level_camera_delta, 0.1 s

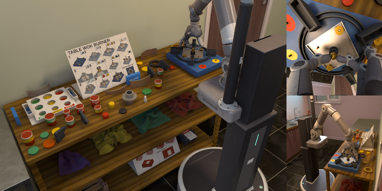R 314 911 1738, 1 100 0, -69 0 72, 14, tips 0 -22 158, 30 94 176, 0 16 160, -30 95 176. Base. Camera 1010, -2 60 80, 100 4 0

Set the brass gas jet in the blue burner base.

R500505499500500500486t500506497i500500500m500489494r500500500 B500500500
